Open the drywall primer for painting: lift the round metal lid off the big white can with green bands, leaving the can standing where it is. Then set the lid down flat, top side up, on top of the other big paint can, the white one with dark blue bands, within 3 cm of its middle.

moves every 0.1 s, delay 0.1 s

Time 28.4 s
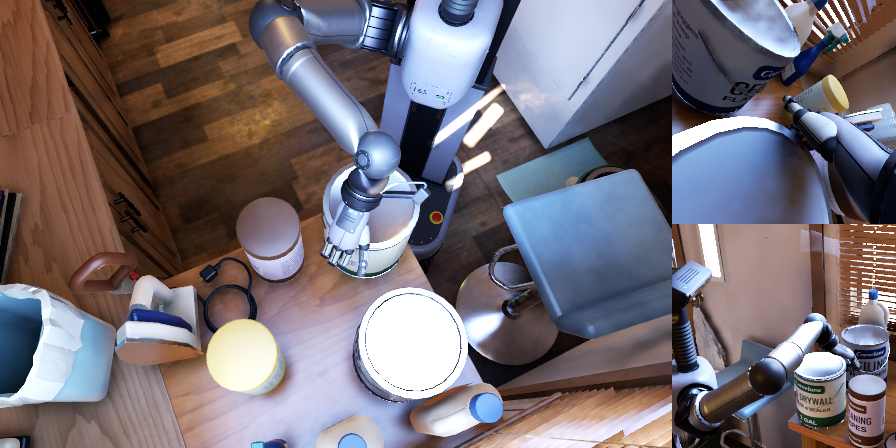C569 R510711320504600506450507414000t553581567i518552578m504553582r489550579e480668403

R503479502r501497497
R503478502
R503475502498500501500
R502472500495500503500
R502469501491500505500
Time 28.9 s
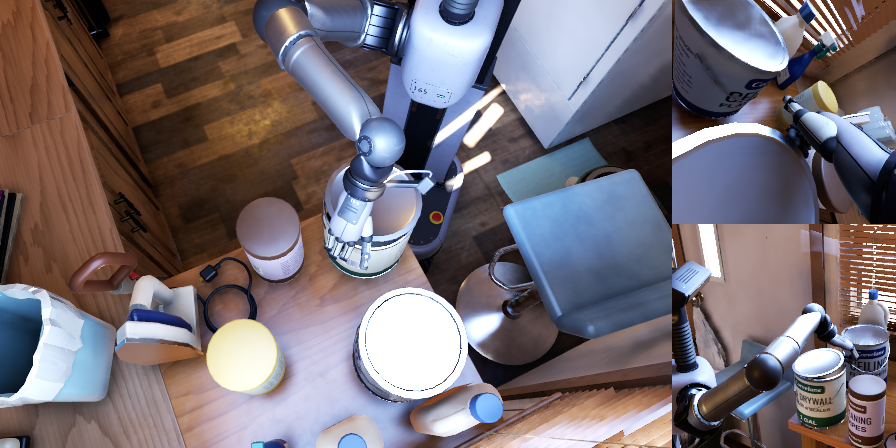C569 R511702321503600505450506414000t553581567i518552578m504553582r490547576e482666404

R504468505488500507500r500501501
R505474507488500507500r500502501
R504483506
hold
hold
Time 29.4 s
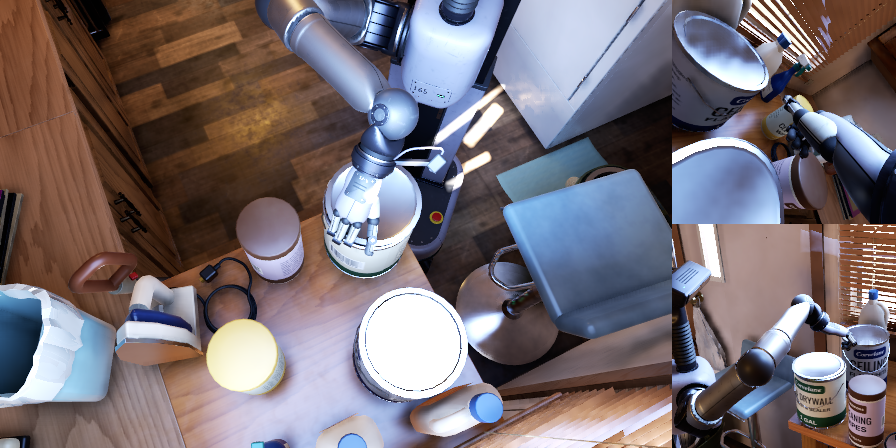C569 R512692322495599491450490414000t553581567i518552578m504553582r490549577e482662408

hold
hold
hold
Rt507492505i500501507m500501502
Rt511470520i500511522m500507511r500497498
Rt498444533i501527526m500521520r500491492
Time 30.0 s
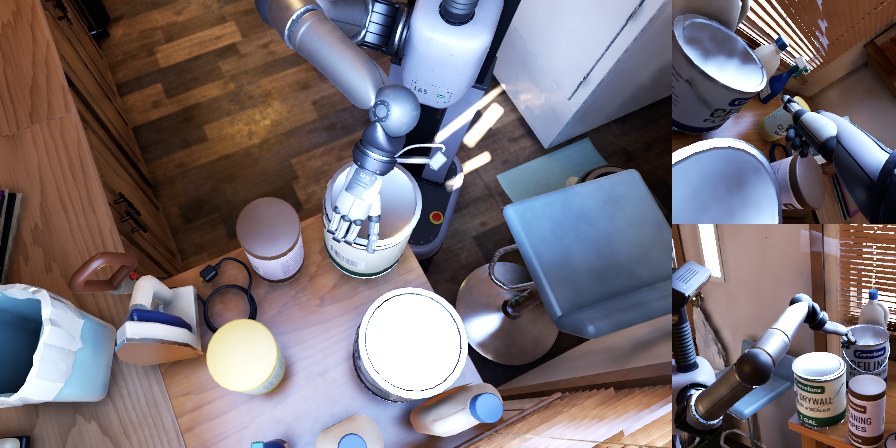C569 R512692322495599491450490414000t557577569i518552583m504553583r490549577e482662408

Rt466426533i501532517m501530519r500487486
Rt452436519i502525504m502529511r501488485
Rt463459505i501512499r501494489
Rt482480497r501498494
Rt494492498r501499495
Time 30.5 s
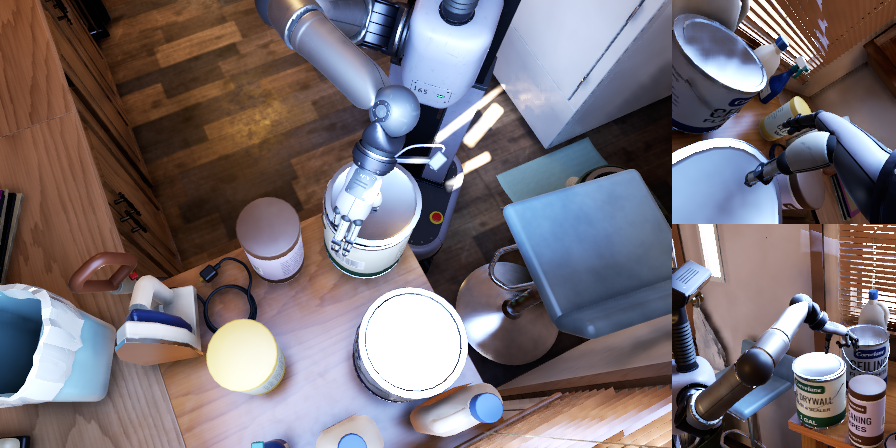C569 R512692322495599491450490414081t520494605i520588604m506588605r491535560e482662408

Rt494497499
Rt495501500i500499500m500498500
R503498503498505501500t497514501i500487501m500490500
R505495507494513502500t499511501i500484501m500487500
R509492513490522502500t500512500m500487500
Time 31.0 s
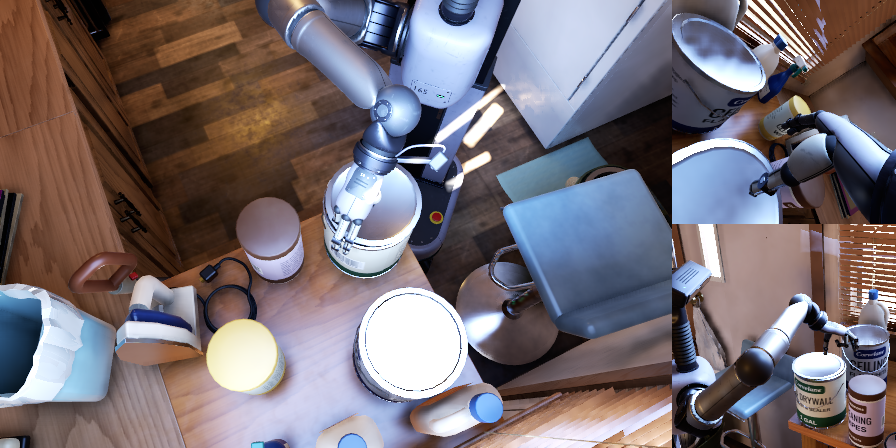C569 R512691322494599489445487417067t513500605i520578605m506581605r492534556e483661408

R512490518487530501500t500506500i500498500m500497500r500500499
R514489522485535500500t500519499i499492500m500491500r500500498
R516489525484538498500t500502500i500499500m500498500r499500500
R516489527484540497500r500500501
R517489528483541495500r500500501
